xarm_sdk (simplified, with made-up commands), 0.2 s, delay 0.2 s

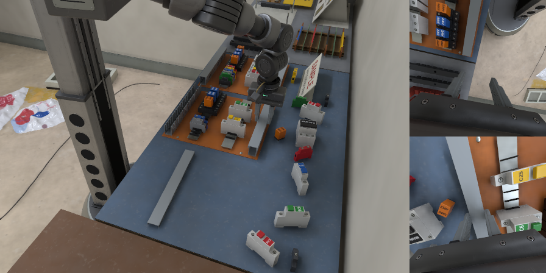R 566 -66 47, 1 0 -100, -99 13 -1, 30. L 300 460 174, 0 0 -100, -99 13 0, 56. Base. Camera 558 -937 712, -16 73 -66, 98 22 1
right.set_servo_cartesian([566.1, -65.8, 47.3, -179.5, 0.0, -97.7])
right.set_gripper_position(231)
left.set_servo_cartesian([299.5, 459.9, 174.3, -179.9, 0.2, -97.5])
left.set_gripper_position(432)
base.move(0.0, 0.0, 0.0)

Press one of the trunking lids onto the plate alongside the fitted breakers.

right.set_servo_cartesian([565.5, -66.7, 26.3, -179.9, -0.1, -97.8])
right.set_gripper_position(139)
left.set_servo_cartesian([301.2, 459.9, 173.2, -180.0, 0.2, -97.5])
base.move(-0.1, 0.0, 0.0)
